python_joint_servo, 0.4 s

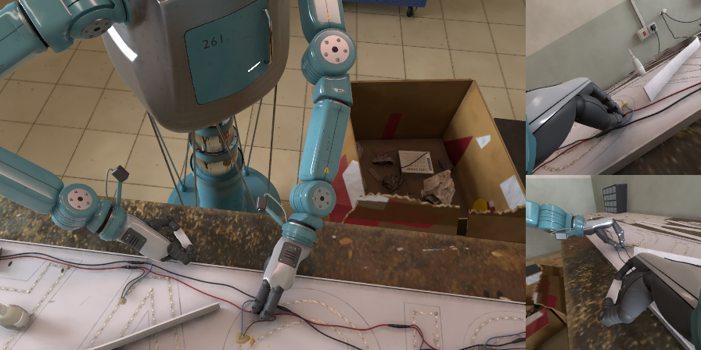R joints -26 80 -15 118 139 -3 -26, 340 -275 19, 2 71 -71, 100 -3 -1, 25, tips 16 19 107, 17 74 108, 6 44 64. L joints 65 -18 -99 28 16 9 70, 542 -244 21, 15 -56 -81, -57 62 -54, 0, tips 15 -42 124, 22 -51 126, 4 -53 126. Torso joints 362. Camera 738 -396 806, -45 35 -82, 61 79 1
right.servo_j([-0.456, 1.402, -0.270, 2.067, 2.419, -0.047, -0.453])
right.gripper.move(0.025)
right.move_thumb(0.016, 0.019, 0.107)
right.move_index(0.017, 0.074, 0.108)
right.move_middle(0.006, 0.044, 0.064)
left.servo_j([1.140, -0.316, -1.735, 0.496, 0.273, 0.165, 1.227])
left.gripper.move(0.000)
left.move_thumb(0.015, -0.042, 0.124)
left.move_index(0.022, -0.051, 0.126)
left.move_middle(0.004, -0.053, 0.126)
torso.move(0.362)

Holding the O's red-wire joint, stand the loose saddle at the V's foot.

right.servo_j([-0.596, 1.415, -0.187, 2.168, 2.527, 0.278, -0.375])
right.gripper.move(0.010)
right.move_thumb(0.017, 0.024, 0.105)
right.move_index(0.017, 0.069, 0.106)
right.move_middle(0.006, 0.044, 0.063)
left.servo_j([1.137, -0.321, -1.739, 0.487, 0.274, 0.168, 1.230])
left.move_thumb(0.016, -0.048, 0.122)
left.move_index(0.021, -0.045, 0.123)
left.move_middle(0.004, -0.050, 0.124)
